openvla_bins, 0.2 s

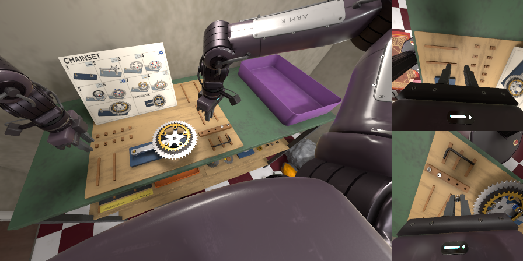R 53 -57 543, 0 56 83, -59 67 -45, 11. L -388 50 473, 0 57 82, -33 -78 54, 30. Base. Camera 1389, 0 -56 -83

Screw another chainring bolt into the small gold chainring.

106 131 126 128 81 58 4 128 128 128 128 128 128 70 128 128 128
